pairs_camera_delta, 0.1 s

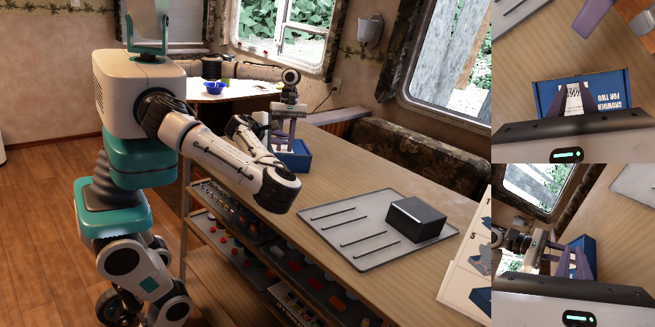R 132 -83 1213, 60 6 80, -4 100 -5, 13. L 144 -58 1337, -8 97 23, -99 -5 -14, 30. Base. Camera 628, 11 -89 -45

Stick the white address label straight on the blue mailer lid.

R: position x=+1 y=+1 z=+1 grip=+40 | L: position x=+0 y=-13 z=-6 rotation rx=-0.1 ry=-0.1 rz=+0.2 | base forward=+0 left=+0 turn_left=+0.0
